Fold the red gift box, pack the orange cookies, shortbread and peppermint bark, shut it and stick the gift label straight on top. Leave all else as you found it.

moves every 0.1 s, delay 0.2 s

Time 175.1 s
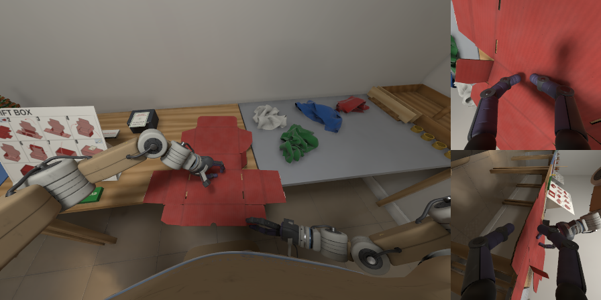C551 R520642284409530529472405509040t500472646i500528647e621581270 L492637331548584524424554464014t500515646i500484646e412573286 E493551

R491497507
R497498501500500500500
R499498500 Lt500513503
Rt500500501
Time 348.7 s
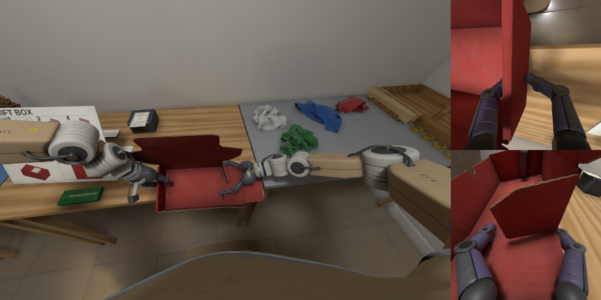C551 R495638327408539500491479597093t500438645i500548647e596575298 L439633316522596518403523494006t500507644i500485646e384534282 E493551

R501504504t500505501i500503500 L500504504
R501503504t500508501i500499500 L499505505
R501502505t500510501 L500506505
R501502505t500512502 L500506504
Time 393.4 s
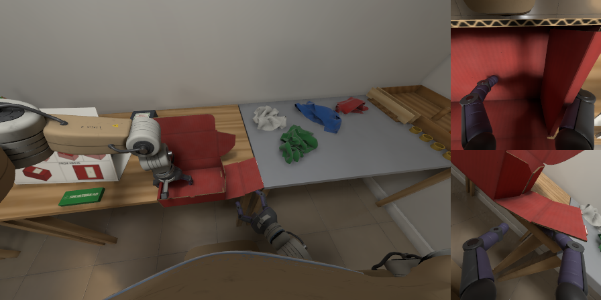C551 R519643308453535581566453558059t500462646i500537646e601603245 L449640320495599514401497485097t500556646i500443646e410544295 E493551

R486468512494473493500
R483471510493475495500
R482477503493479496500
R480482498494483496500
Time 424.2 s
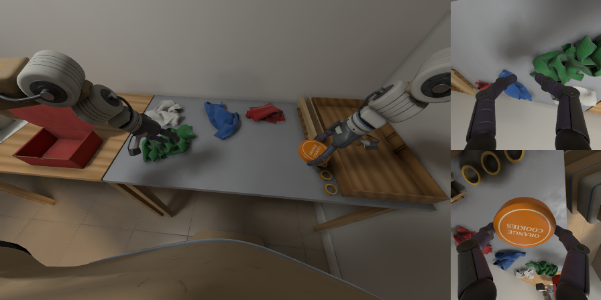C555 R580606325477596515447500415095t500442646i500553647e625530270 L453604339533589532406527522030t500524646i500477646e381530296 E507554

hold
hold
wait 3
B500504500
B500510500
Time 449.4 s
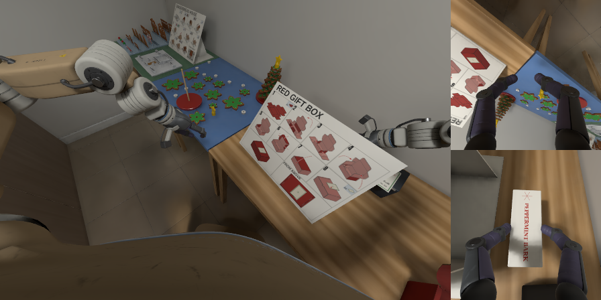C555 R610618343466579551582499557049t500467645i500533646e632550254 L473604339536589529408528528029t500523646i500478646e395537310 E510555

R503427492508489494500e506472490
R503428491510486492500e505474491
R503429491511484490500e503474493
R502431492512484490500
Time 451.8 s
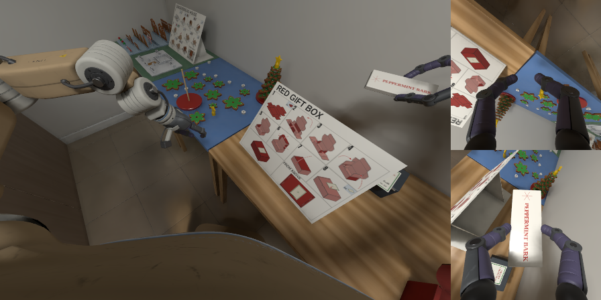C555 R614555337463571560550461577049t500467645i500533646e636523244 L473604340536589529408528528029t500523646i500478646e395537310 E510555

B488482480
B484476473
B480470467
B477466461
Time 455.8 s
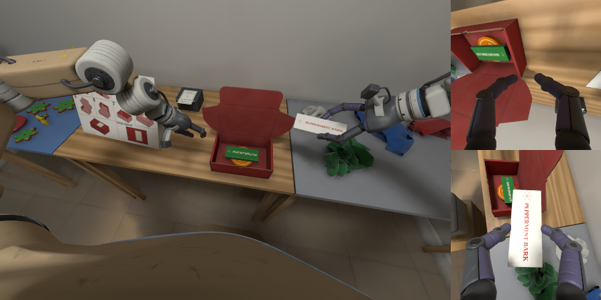C555 R569582327450578538537480591049t500467645i500533646e633532254 L473604340536589529408528528029t500523646i500478646e396537310 E510555

R446532513493494502500
R446532516494494502500
R448534517494494502500e454517538
R451537516495495502500e453517532
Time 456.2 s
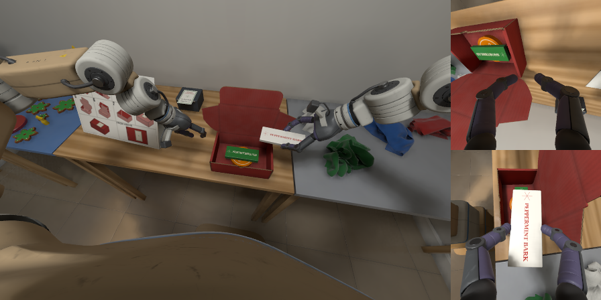C555 R546596329444579525529491595049t500467645i500533646e622539271 L473604340536589529408528528029t500523646i500478646e396537310 E510555

R460542514497497502500e457520525
R470546511499498501500
R481545508
R488539505
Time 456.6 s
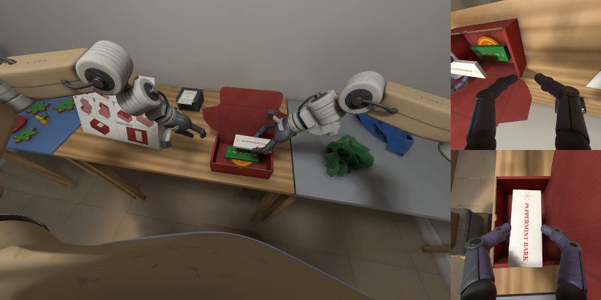C555 R526612335440579514522500597049t500467645i500533646e604547284 L473605339536589529408528528029t500523646i500478646e396537310 E510555

R495527502
R500517500
R501507499
R501502499t500518496i500472492
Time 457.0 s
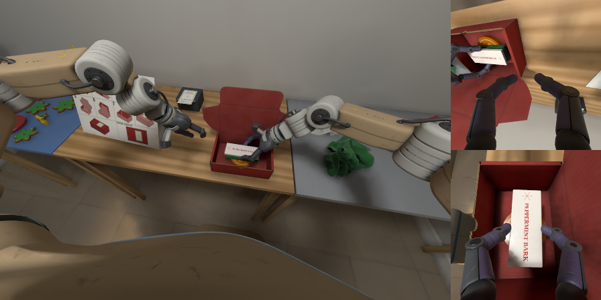C555 R520628338440579513521500598049t500467645i500533646e594555287 L473604339536589529408528528029t500523646i500478646e396537310 E510555

Rt500506499i500490498
Rt500499500i500501500
Rt500497500i500503500
Rt500495500i500505500
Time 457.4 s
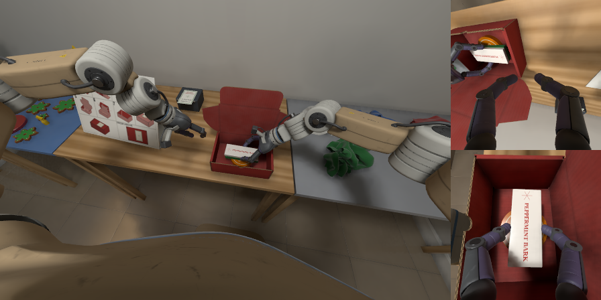C555 R520630339440578514522499598051t500466646i500534646e594557287 L473604340536589529408528528029t500523646i500478646e396537310 E510555

Rt500493500i500507500
Ri500505500
hold
hold
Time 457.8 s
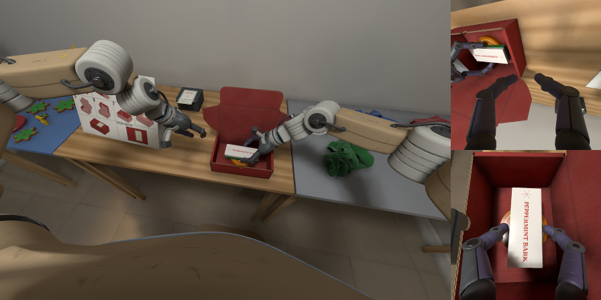C555 R520631338440579514522499598063t500460646i500539646e594557286 L473604339536589529408528528029t500523646i500478646e396537310 E510555

Ri500500501
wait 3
R501498498
R502498498
R503498498
hold
R501499499499500500500
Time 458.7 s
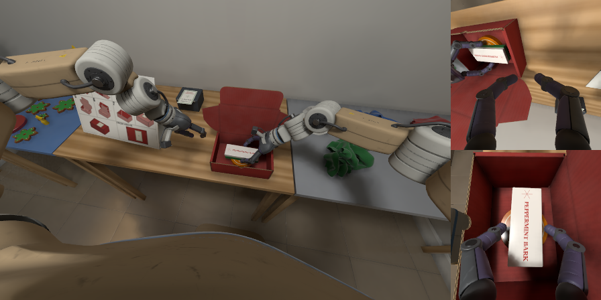C555 R520630338440579514522499598066t500458646i500541647e594557286 L473604339536589529408528528029t500523646i500478646e396537310 E510555

hold
R500498498500500500500 Lt500499500i500501500
R500485497 L500494499497492493500t500497499i500504499
R500466496 L500486501493479481500t500488496i500517494
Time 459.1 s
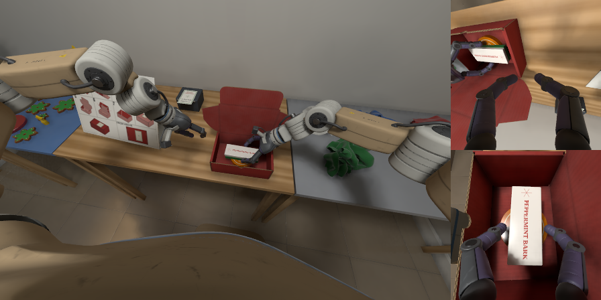C555 R521630338440579513522500598066t500458646i500541647e594557286 L473604339536589529408528528029t500523646i500478646e396537310 E510555

R506449494503503504500e525480494 L498479502489470472500t500494499i500508498
R513439491508507509500t500501501i500499500e544485481 L498474503486467469500t500487496i500518493
R529445488511510514500t500512501i500488500e558496464 L500471505484470469500t500505503i500493504
R546452487512511516500t500512500 L503469508481471467500i500491504
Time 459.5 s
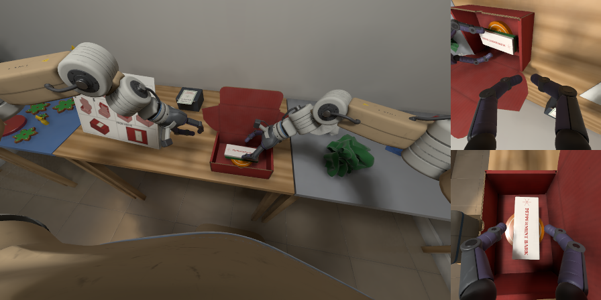C555 R521619337439577516523499597066t500458646i500541647e600552285 L473600340548582531413550502010t500515644i500488643e388539304 E510555

R557462486512511517500t500512500i500488500 L507471512480474467500t500508503
R559467486512510517500t500513500i500487500 L510474516478476467500
R558466491513511518500t500504499i500495498 L512478520476478466500
R553463500513511518500t500513496i500481494 L514482521474480466500
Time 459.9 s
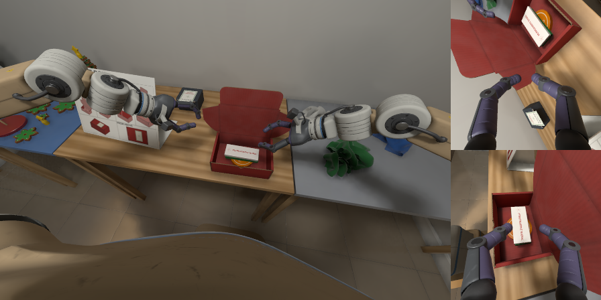C555 R536599334429560537539489591044t500470646i500530647e624552267 L474588344567565536451575456019t500519646i500483646e378543296 E510555

R534464517513510518500t500504499i500495499 L515486521473483465500
R509469536513509518500t500513497i500483495e496513503 L515489520472485466500e507520502
R492476545511508515500t500499502i500503503e487516522 L513491519470487466500e508521503
R488481540507506509500t500506499i500491498e484512527 L512492517469490466500e509524502
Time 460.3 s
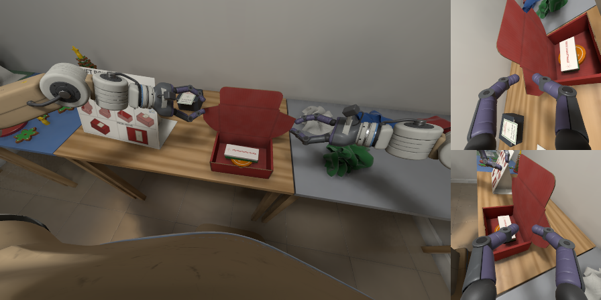C555 R556584335425535557555485582018t500482644i500516644e635553246 L480580353582544538502563422021t500519646i500481647e377549295 E510555

R491487525t500495502i500508503 L510493513477493473500e511521503
R496493510 L509493509488497485500
R499498501 L507494505
hold
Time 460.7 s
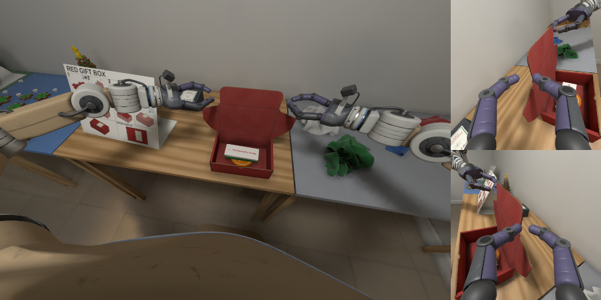C555 R553576350426518565563485576010t500485644i500512644e631557253 L486577360590520537534518408021t500519646i500481647e381557295 E510555

Ri500501501
hold
hold
hold
hold
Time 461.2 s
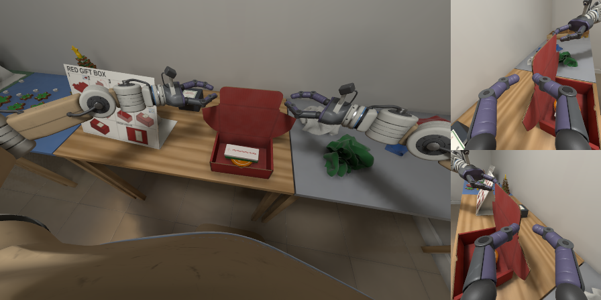C555 R553576351427518566564485576022t500481646i500519647e630557254 L487575362591518537535514408021t500519646i500481647e382558296 E510555

L502499499
hold
hold
hold
R491498500 L509498497
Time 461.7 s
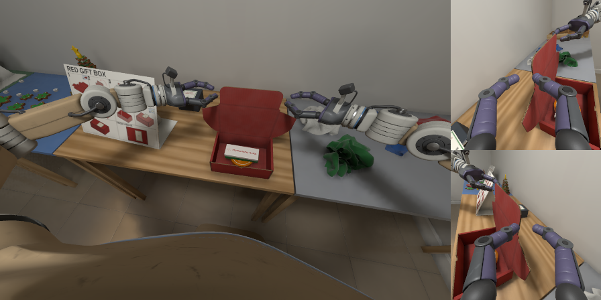C555 R553576351427518566564485576022t500481646i500519647e630557254 L488576362591518537535515408021t500519646i500481647e383558297 E510555

R482498502 L519498495
R476499504501499500500 L525498495
R478499503t500504501i500494500 L524499496501499500500t500495500i500505500
R486499501 L515499496
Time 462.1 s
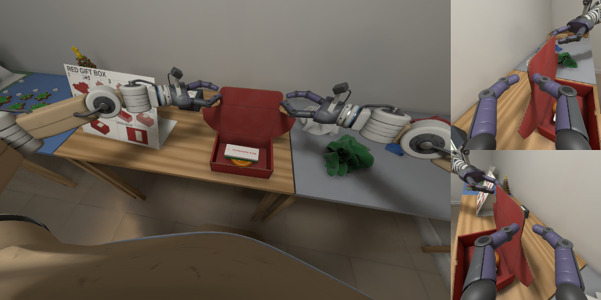C555 R548576352426518565564485576022t500481646i500519647e629558256 L493576361591518537535515407021t500519646i500481647e385559298 E510555

R494498499t500505500 Lt500495500i500505500
Rt500506500i500494500 L500498498t500495500i500506500
Rt500506500i500494500 Lt500495500i500505500
Rt500506500i500494500 Lt500495500i500506500
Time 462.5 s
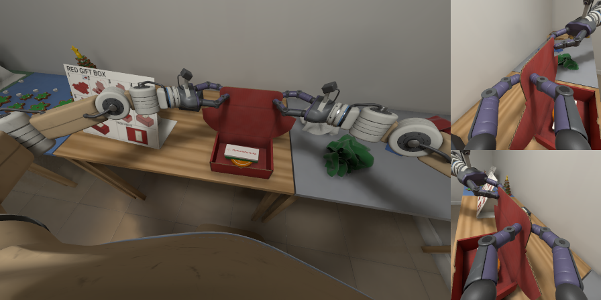C555 R543576352426517565563485576012t500485646i500514647e626559259 L498576360591517538536515408012t500514646i500486647e388561300 E510555

Rt500506499i500499499 Lt500500499i500506500
Rt500502499i500496498 Lt500501500i500506500
Rt500505497i500489495 Lt500496498i500504498
Rt500509495i500481492 Lt500490497i500509495
Rt500512494i500479490 Lt500485494i500515491
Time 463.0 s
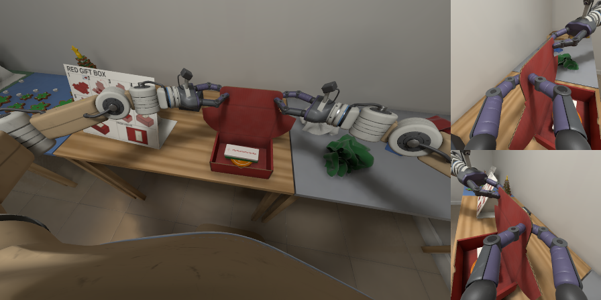C555 R543576353426517565563485576003t500492646i500511647e626559259 L498576360591517538536515408003t500512646i500492648e388561300 E510555

Lt500485493i500517490
Lt500486494i500518491
hold
R500499498502500498500 L499498499503500501500i500518491
R500499497514497488500 L499498498517503507500
R500499496525494478500 L498498497531506513500
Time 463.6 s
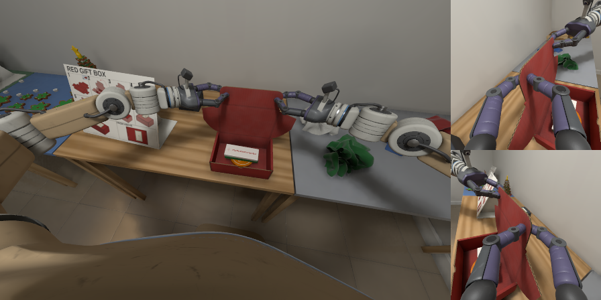C555 R543576353426517565563485576000t500493645i500508646e626559260 L498576360591518538536515408000t500509646i500493646e388561300 E510555

R500499496528494476500 L498499496534506514500
R500500495523495480500 L498500496528505512500e498494501
R500502493520496482500 L499502493525504511500e497495500
R499504491520496483500 L498504491524504511500
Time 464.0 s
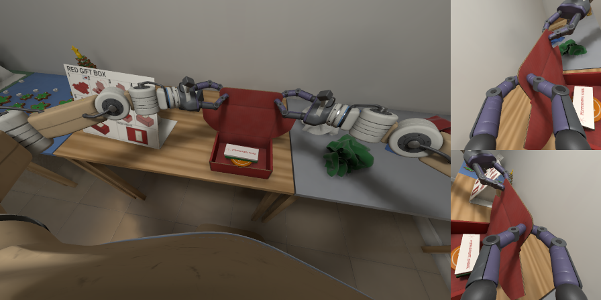C555 R543576352426517565551451571000t500492645i500508646e627558259 L498576359591517538525549417000t500509646i500492647e388560300 E510555

R499508488521495482500e503498496 L498508488526505511500
R499512487522495480500 L498511487528506512500
R499515488524495477500 L498515489530506513500t500490495i500521489
R499518492525494477500 L498518492531506514500
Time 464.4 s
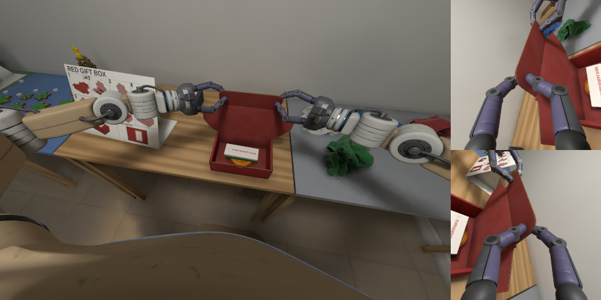C555 R543577349426516565531422555000t500494645i500510647e628558258 L498577357591517538512578438000t500507645i500491647e386559300 E510555

R499519495525494477500 L499519496532505514500
R500519497526494477500 L499519498532506514500
R500518499527494476500 L499518499533506515500
R500518500527494475500 L500518500534506515500
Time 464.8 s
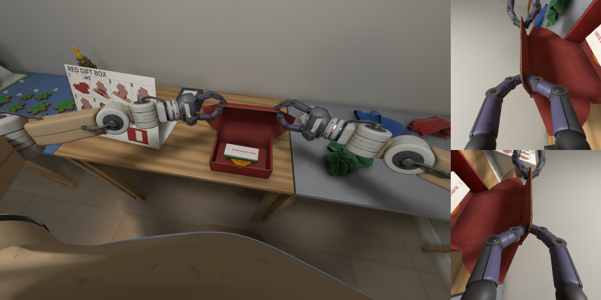C555 R542583346426517565500403525000t500495645i500509646e628559257 L497583353591517538492597477000t500506645i500492646e385560298 E510555

R500516502527494475500e496501507 L500516503534506515500e506502504
R500513502524494478500t500507497i500486494e496499507 L500514503530505513500t500492496i500514494e506500505
R500503496505498495500t500503499i500495499e500499501 L499503497506501503500t500497499i500505499
R499491488484504514500t500500499i500501500e505498493 L497492489480496492500t500500499i500499500
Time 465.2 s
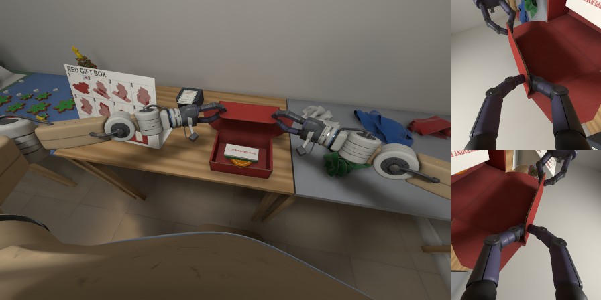C555 R542590346426517565466407485000t500493645i500508646e627560258 L497590354591517538472593525000t500508646i500493645e387562299 E510555

R500485485473507523500t500498499i500504500 L495485487466494486500t500502499i500497500
R502482488471507526500t500496499i500505500 L494482489464493485500t500504499i500495500
R505483491473506524500t500488500i500511500 L493483493467494486500t500512500i500489500
R508485493480504517500i500512500 L490485495475496490500t500510501i500488500
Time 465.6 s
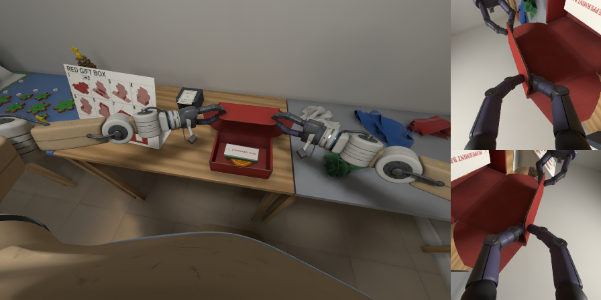C555 R542589343426517565474404496002t500491645i500510646e629559256 L496589351591517538477596512002t500509645i500490646e385561297 E510555

R515490492498495499500i500509500 L483490497498505501500i500491500
R523495491516486482500i500502500 L476495498521514512500i500497500
R527499492526481473500 L473499501533519517500i500501500
R527501495529479471500 L473501503536521519500
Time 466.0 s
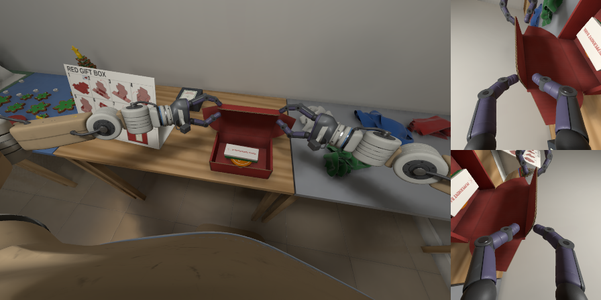C555 R546584340425518563494402521025t500480645i500522646e632556251 L492583349591518536488598482024t500520646i500479646e380558295 E510555

R524504499528479471500 L477504507536521519500
R522507504529479470500 L480507510537521519500
R520511509528479470500e494480520 L484510514536520519500e511482515
R519513512529480470500e491480523 L486513517537520519500e514481519
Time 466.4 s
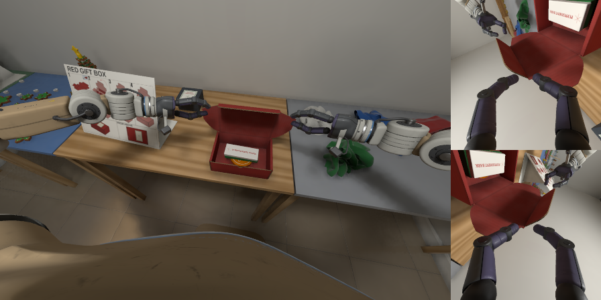C555 R556585338418528550457412478025t500479645i500521646e634549250 L481585351594528521466587535023t500520646i500480646e377551294 E510555

R518514513528480471500 L487514518536520519500
R517514513529480470500 L487514518537520520500
R517514513528480470500 L487514518536519520500
R516513511526482472500 L488513515533518518500
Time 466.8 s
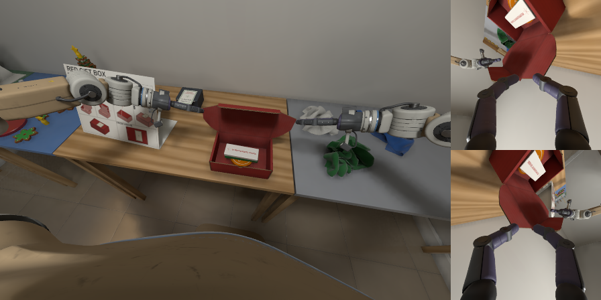C555 R564591342420543541441452435025t500479645i500520646e632542257 L475591357589543513465548581023t500520646i500480646e382544300 E510555

R510508507517489482500 L492508509522512512500
R504502502506496493500
R500499499 L500499499
hold
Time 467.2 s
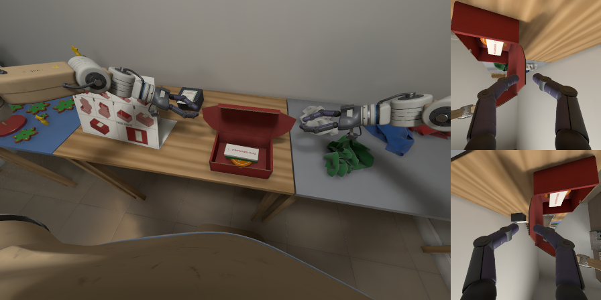C555 R571596347428557540451498413025t500479645i500520646e628536263 L470596363581557515481501598023t500520646i500480646e386538303 E510555

hold
hold
hold
R499499499
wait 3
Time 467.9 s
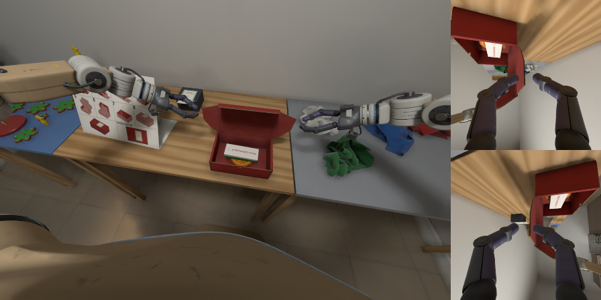C555 R571597347428558539451499413025t500479645i500520646e628536263 L470596364581557515482500598023t500520646i500480646e386538304 E510555

R488498500501501500500 L512499498
R476498502 L523499498500501500500
R469499503500501500500 L530498498500502500500
R471499503t500504500i500496500 L528498498t500495500i500504500
R481498502500501500500 L518499497500501500500
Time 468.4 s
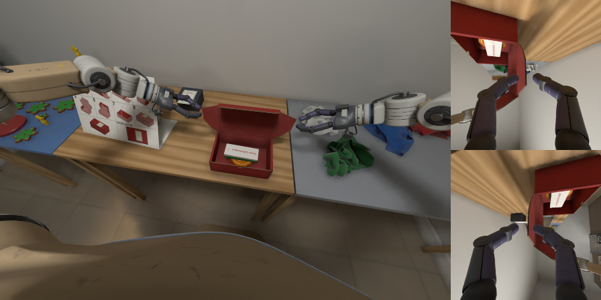C555 R566596348429557541451500413025t500479645i500520646e627537265 L475596363581557514482500598023t500520646i500480646e388539305 E510555

R493498499i500496500 L506499497t500495500
Rt500504500i500495500 Lt500495500i500504500
Lt500495500i500504500
R500499499t500503500i500495500 Lt500495500i500504500
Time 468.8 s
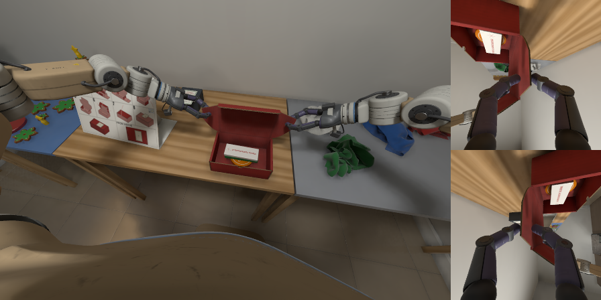C555 R558596349429558541450500414017t500483645i500517646e625537267 L482597363581557513484500599015t500516646i500483646e393539308 E510555

Rt500503501i500495500 Lt500495500i500504500
Rt500503501i500495500 Lt500495500i500504500
Rt500504500i500495500 L500498499t500495500i500504500
Rt500505500i500495500 Lt500498500i500504500
